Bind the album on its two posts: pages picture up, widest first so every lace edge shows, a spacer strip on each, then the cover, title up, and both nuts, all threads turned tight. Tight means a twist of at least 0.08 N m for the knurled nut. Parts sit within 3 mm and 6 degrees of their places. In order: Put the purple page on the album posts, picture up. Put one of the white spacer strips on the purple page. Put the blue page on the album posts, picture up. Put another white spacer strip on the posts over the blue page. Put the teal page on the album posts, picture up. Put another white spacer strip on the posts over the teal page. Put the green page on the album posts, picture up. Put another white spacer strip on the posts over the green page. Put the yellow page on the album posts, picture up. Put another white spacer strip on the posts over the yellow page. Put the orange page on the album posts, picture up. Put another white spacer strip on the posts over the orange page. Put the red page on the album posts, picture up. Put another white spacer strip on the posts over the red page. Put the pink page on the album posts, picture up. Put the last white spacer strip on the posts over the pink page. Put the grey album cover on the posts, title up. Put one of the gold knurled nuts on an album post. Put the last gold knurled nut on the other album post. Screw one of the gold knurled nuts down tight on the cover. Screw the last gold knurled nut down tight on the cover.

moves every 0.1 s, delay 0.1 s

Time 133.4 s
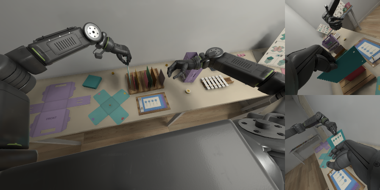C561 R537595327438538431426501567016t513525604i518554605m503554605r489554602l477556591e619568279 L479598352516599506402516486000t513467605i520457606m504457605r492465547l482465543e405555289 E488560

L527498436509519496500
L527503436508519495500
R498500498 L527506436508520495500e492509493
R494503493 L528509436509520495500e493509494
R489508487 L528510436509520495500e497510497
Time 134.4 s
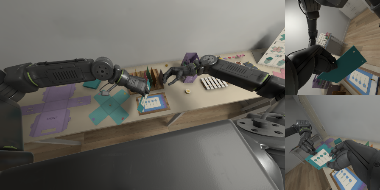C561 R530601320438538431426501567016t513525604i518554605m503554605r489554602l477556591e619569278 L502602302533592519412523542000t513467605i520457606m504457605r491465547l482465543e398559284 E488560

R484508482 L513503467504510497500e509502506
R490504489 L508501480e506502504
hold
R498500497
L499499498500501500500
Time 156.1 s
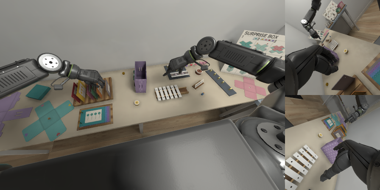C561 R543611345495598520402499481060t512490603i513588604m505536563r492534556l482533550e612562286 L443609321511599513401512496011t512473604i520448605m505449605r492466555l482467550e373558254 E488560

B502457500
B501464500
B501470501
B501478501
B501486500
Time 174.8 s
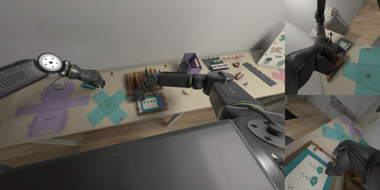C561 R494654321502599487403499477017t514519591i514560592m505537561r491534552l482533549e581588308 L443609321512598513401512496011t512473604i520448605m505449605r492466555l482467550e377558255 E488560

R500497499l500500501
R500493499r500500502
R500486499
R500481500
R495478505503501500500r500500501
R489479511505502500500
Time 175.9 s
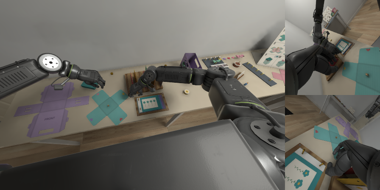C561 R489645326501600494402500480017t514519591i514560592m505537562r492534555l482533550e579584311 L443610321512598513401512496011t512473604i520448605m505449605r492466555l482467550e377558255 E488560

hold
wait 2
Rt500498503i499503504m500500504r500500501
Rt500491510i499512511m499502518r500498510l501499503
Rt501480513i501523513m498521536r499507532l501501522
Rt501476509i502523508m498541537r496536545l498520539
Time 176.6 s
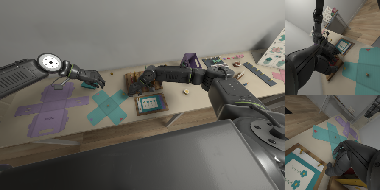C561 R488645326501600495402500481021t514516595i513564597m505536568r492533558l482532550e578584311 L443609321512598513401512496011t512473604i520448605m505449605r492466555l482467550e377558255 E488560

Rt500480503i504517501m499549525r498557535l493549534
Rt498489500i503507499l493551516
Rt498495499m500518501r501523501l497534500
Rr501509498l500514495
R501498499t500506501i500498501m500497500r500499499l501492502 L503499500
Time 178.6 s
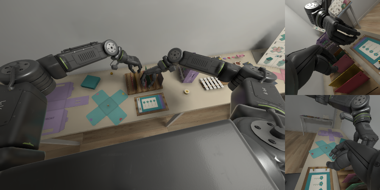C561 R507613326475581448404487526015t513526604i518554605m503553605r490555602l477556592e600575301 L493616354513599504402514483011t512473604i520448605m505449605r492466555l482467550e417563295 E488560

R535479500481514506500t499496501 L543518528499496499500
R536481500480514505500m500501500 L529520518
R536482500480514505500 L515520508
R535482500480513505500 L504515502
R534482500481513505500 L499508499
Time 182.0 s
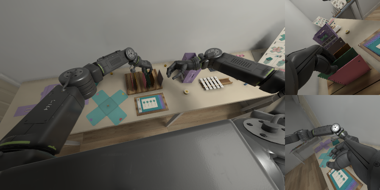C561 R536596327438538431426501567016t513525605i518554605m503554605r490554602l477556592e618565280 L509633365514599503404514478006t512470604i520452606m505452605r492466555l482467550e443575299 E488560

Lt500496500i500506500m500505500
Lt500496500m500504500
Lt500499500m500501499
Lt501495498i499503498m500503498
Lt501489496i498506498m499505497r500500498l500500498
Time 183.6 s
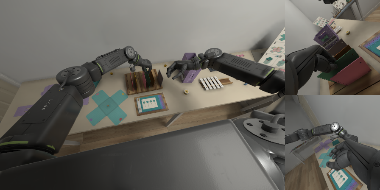C561 R536596327438538431426501567016t513525605i518554605m503554605r490554602l477556592e618565279 L509629365514599503404514478000t512467604i519457606m504457605r492467549l482467544e442574299 E488560

L499455498e491474505
L499445498e491467506
L499439498e492465504
L499440491501503500500t501486495r500499499l500499499e487466501
Re499498502 L499448477503507499500e476472499
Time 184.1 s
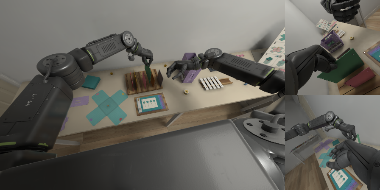C561 R536596327438538431426501567016t513525605i518554605m503554605r490554602l477556592e618566279 L509610365514599504403514478000t512467604i519457606m504457605r492466548l482466543e437563300 E488560

L498462460505511497500e464479494
L497474446507515496500
L497486436508517496500t502486494r499499499
L497494432508519496500
L498499431509520496500
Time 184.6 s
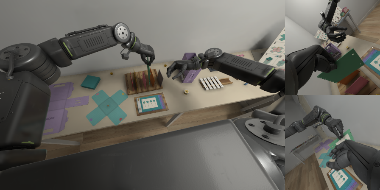C561 R536596327438538431426501567016t513525605i518554605m503554605r490554602l477556592e619565280 L509596347518598510402519496000t512467604i519458606m504457605r492465547l482465543e423553298 E488560

L498504431509520495500e467507485
R497502496 L498507430509520495500
R492505490 L497509431508519495500
R486510483 L497510431508520496500
R480513476 L498511431509520496500e480513487
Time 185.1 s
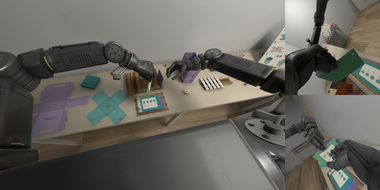C561 R535596325438538431426501567016t513525605i518554605m503554605r490554602l477556592e619565280 L508597320528595517406523525000t512467604i519458606m504457605r491464547l482465543e409555291 E488560

R477515472 L498510434508519496500e485511489
R476514471 L498509438508517496500e487509490
R478512474 L498507448506515496500e489507492
R482509479 L499505459505512497500
R487506485 L499503472503508498500
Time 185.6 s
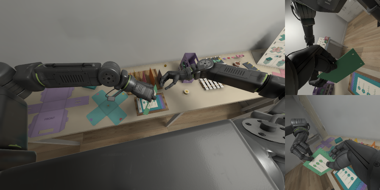C561 R526603315438538431426501567016t513525605i518554605m503554605r490554602l477556592e619566278 L508602296537591520416523550000t512467604i519458606m504457605r491464547l482465543e402559287 E488560

hold
hold
hold
L499499498500501500500
hold
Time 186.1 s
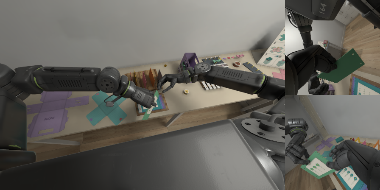C561 R524604313438538431426501567016t513525605i518554605m503554605r490554602l477556592e619567278 L508602291539590519419523554000t512467604i519458606m504457605r491464547l482465543e401559286 E488560

Lt501486495
hold
hold
hold
L500500499
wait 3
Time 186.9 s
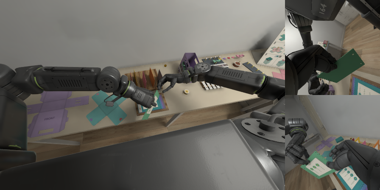C561 R524604313438538431426501567016t513525605i518554605m503554605r490554602l477556592e619567278 L508602291539590519420523555000t512467604i519458606m504457605r491464547l482465543e401559286 E488560

R495503494501500499500
R492507490502501499500
R489508487
R489508487
R489506487
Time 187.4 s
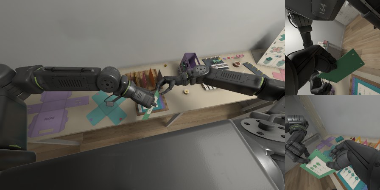C561 R522606310438539432426501568016t513525605i518554605m503554605r490554602l477556592e619567278 L508602291539590519420523555000t512467604i519458606m504457605r491464547l482465543e401559286 E488560

R490505488
R492503492
hold
hold
hold
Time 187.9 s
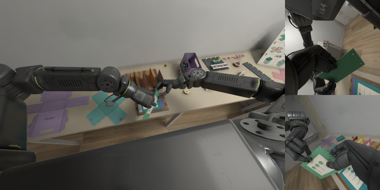C561 R519608307438539432426501568016t513525605i518554605m503554605r490554602l477556592e619568278 L508602291539590519420523555000t512467604i519458606m504457605r491464547l482465543e401559286 E488560

hold
Rt501509498i500494498m500494497 Lt500485494m501506497
Rt502513496
Rt502513496i500494498m500494497
Rt502511497i500494498m501494497
Rt501509498i500494498m501494497 Lt501485494m499505498
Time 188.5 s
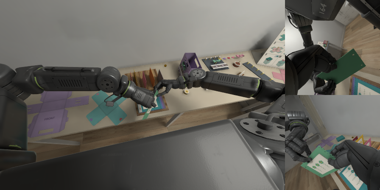C561 R519608307438539432426501568000t514535602i518548603m503548603r490554602l477556592e619568278 L508602291539590519420523555000t511467604i519458606m506457605r491464547l482465543e401559286 E488560

Rt501510497i500494498
Rt501512495i500494498m500494497
Rt501514493i499494497
Rt500515492
Rt500514493
hold
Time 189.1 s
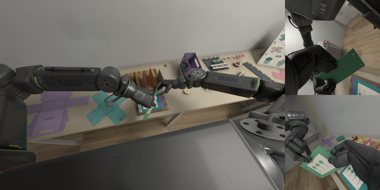C561 R519608307438539432426500568000t514537602i518547603m504547602r490554602l477556592e619568278 L508602291539590519420523555000t512467604i519458606m506457605r491464547l482465543e401559286 E488560

hold
Lt501492497i499504498m499503498
Lt499500500i500501500m500501500
L499498499t500501500i500499500m500499500
L499496498t500501500i500498500m500498500
L495489496t500501500i500498500m500497500
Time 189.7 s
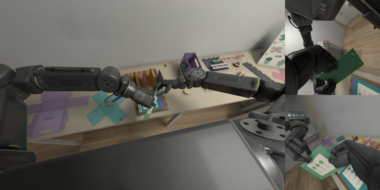C561 R519608307438539432426500568000t514538602i518547603m504547602r490554602l477556592e619568278 L508602291539590519420523555000t511469605i520457606m506457606r491464547l482465543e401559286 E488560

L489480495500499500500t500502500i500497500m500497500
L479471496499497500500t501506500i499492500m500493500r500500502l500501503
R500500498 L468468500498495501500i500493500r500501503
R501503500497502498500 L455474509497492503500t501503500r500502506l501502505e466488468
R503506502493503497500 L446485517496489504500t500499500l500500503e464492462
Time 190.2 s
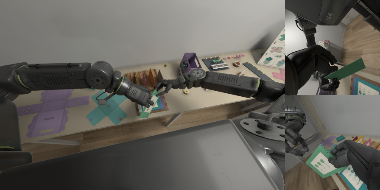C561 R519608307438539432426500568000t514538602i518548603m504546602r490554602l477556592e619568278 L503594290538590520418523552011t512473605i519450606m506450605r491465549l481466545e395556282 E488560

R505511504488506495500 L441497524495486504500r500500503l500500503e465498458
R507515506484508493500 L440506528494485505500t500499500r500500502l500500501e470502460
R509517507481509491500 L440514529494484505500i500501500r500500502l500500501e476505463
R510518508480510490500 L442519530494484505500l501500501e481505468
R510519508480511490500 L443523531494484505500
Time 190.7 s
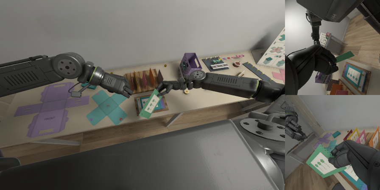C561 R521612309435532431433518572000t514538602i518548603m504546602r490554602l477556592e619568278 L480592300530594519409522535012t512473605i519448606m506448605r491466554l481467548e382555266 E488560

R510519508480512490500 L444525531494485505500r500500501
R510518507480512490500 L444527531494485506500
R511517507481512489500 L445527531494485506500l500501501
R511517507481513489500 L448526529494485505500
R510517507482514489500 L453522526495486505500
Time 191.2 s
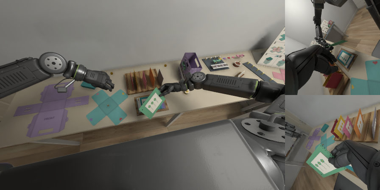C561 R525619313428522435449547572000t514538602i518548603m504546602r490554602l477556592e619568279 L457602313519597516402517513012t512473605i519449606m506448605r491466555l482467549e377557256 E488560

R510517506482515490500 L462517521496489504500e499501497
R510517506482515490500 L471512515497492504500e500498500
R510516506483516490500 L483506509
R510516506483516490500
R509515505483516490500 L497500501
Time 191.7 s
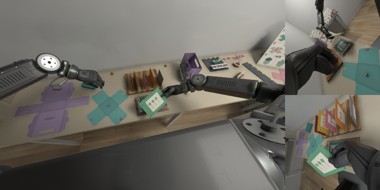C561 R529627316418518446473571565000t514538602i518548603m504546602r490554602l477556592e619568278 L442610321512598513401513497012t512473605i519449606m506448605r491466555l482467550e377559254 E488560

R509515505483517491500
R509514505484517491500
R509514504484517492500
R508514504484518492500
R508514504484518492500
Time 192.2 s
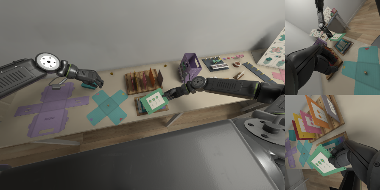C561 R533634319409518462497587549000t514538602i518548603m504546602r490554602l477556592e619567278 L441610322512599513401512497012t512473605i519449606m506448605r491466555l482467550e377559254 E488560

R508513505484518492500
R508513504484518492500
R507514504485516493500
R506515503487514495500
R504519502492509497500
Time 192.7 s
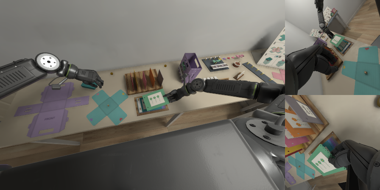C561 R536640322404521481516595526000t514538602i518548603m504546602r490554602l477556592e619567279 L441610322511599513401512497012t512473605i519449606m506448605r491466555l482467550e377559255 E488560

R502521501496505498500e494507509
R501516499e495505508
hold
R500503499
hold
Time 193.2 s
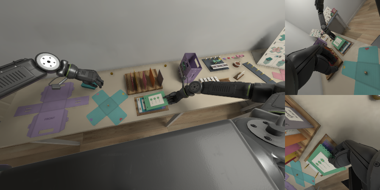C561 R537646323403523488521596517000t514538602i518548603m504546602r490554602l477556592e617569281 L441609322511599513401512497012t512473605i519449606m506448605r491466555l482467550e377559254 E488560

hold
R500499499
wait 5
R500499500
hold
hold
R494497498499500502500
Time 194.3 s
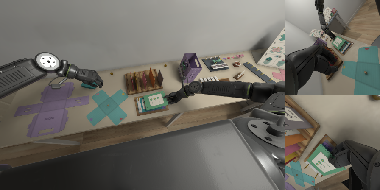C561 R537646323404523488521596518000t514538602i518548603m504546602r490554602l477556592e617569281 L441609322511599513401512497012t512473605i519449606m506448605r491466555l482467550e377559254 E488560

R487494497499500503500
R482492496499500505500
R480492495499500505500
R482494495
R483497495
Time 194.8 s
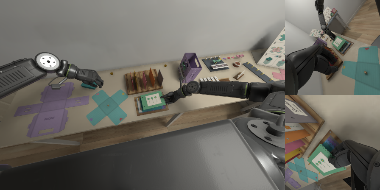C561 R531644322402518487516597516000t514538602i518548603m504546602r490554602l477556592e617570283 L441609322511599513401512497012t512473605i519449606m506448605r491466555l482467550e377559254 E488560

R485499496
R486500496
R490502497
R494503498
R497504499
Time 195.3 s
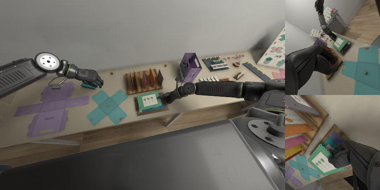C561 R526644321402517487515598516000t514538602i518548603m504546602r490554602l477556592e615571285 L441609322512599513401512497012t512473605i519449606m506448605r491466555l482467550e377558254 E488560

R499504499
R501503499
hold
R501501498
R500501498
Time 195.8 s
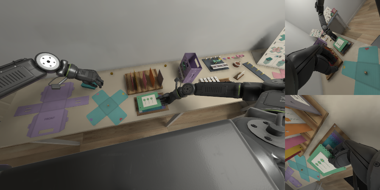C561 R525646321402517487515598516000t514538602i518548603m504546602r490554602l477556592e614572286 L441609322512599513401512497012t512473605i519449606m506448605r491466555l482467550e377558254 E488560

R499501498
R498501499
R499501501
R500501501
R501501501
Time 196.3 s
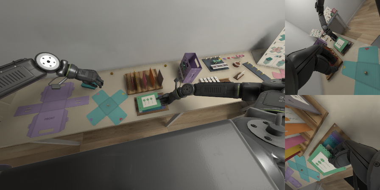C561 R525646321402517487515598516000t514538602i518548603m504546602r490554602l477556592e614572286 L441609322512599513401512497012t512473605i519449606m506448605r491466555l482467550e377559254 E488560

R502501499
hold
R501501499
R500500499
hold
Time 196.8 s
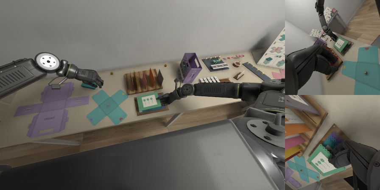C561 R525647321402517487515598516000t514538602i518548603m504546602r490554602l477556592e614573286 L441609322512599513401512497012t512473605i519449606m506448605r491466555l482467550e377559255 E488560

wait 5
R500501499500500499500
R500501499500500498500
R500501499
R500500499500500498500
hold
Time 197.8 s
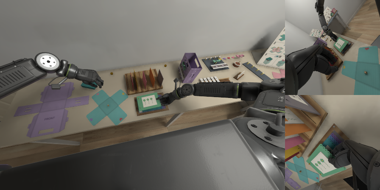C561 R525647321403519487517597516000t514538602i518548603m504546602r490554602l477556592e614573286 L441609322512599513401512497012t512473605i519449606m506448605r491466555l482467550e377558254 E488560

hold
hold
hold
R500499499501500492500t500507497i500496499m500498499
R500498498502500484500t500499500i500499500m500499500
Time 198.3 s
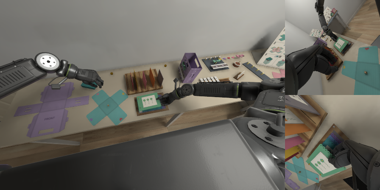C561 R525648321403520487518597516000t514538602i518548603m504546602r490554602l477556592e613572287 L441609322512599513401512497012t512473605i519449606m506448605r491466555l482467550e377558254 E488560

R500496499503500478500i500501500m500501500r500501500l500501500
R501496500504500476500t500498500i500502500m500502500r500502500l500502500
R503495501504500475500t500499500i500503500m500502500r500503500l500503500
R507494501504501475500t500498500i500503500m500503500r500504500l500504500e490493515
R510491502504501475500t499487501i500510501m500510501r500508500l500508500
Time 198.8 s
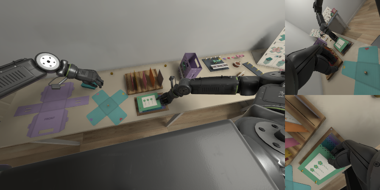C561 R526647321414549488546586520002t514535602i518550604m504549602r490557602l476558592e612569291 L441609322512599513401512497012t512473605i519449606m506448605r491466555l482467550e377558254 E488560

R513488502504501477500t499480502i500517501m500517502r500510500l501510500
R512480502503500484500t499475502i500521502m500516503r500512501l500515499
R510474501502499491500t499478501i500519501m500519502r500514500l500514498
R508475502502494496500i500510501m500512501l500508499
R506479503503488498500i500503500r500505499
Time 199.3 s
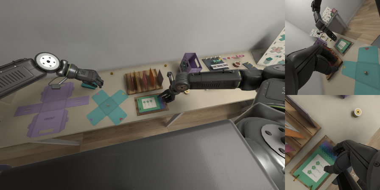C561 R531641322428569491566571523052t513508604i518575606m504571605r490573603l476577591e610565294 L441609322512599513401512497012t512473605i519449606m506448605r491466555l482467550e377558254 E488560

R505485505505482499500t500497500
R504488506506478499500
R504491507507476499500
R503491506507476499500
R503492506507476499500
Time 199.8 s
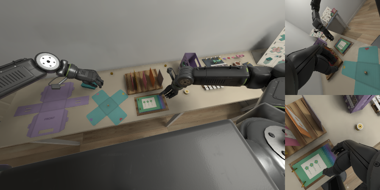C561 R533635324434572478558567545060t513503604i518575606m504575605r490576602l477577591e612562292 L441609322512599513401512497012t512473605i519449606m506448605r491466555l482467550e377558254 E488560

R503491506508476499500
R503491507508476500500e500494500
R503491507508476500500e500494500
R503492506508476500500e500494500
R502492506508476500500
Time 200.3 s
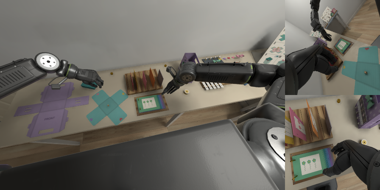C561 R535632327445576464539561569060t513503604i518575606m504575605r490576602l477577591e613560291 L441609322512599513401512497012t512473605i519449606m506448605r491466555l482467550e377559254 E488560

R502492506508476500500
R502491506508477501500
R502491506508477501500
R503491506508477501500
R502491506509476501500
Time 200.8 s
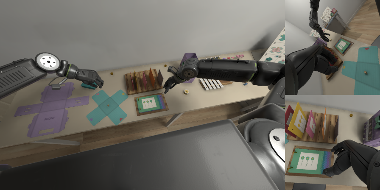C561 R536629329458580457512552584060t513503604i518575606m504575605r490576602l477577591e613559290 L441610322512599513401512497012t512473605i519449606m506448605r491466555l482467550e377559254 E488560

R502492506509476501500
R502492505509477501500
R502492505509477501500
R502491505509477502500
R502491506510477502500
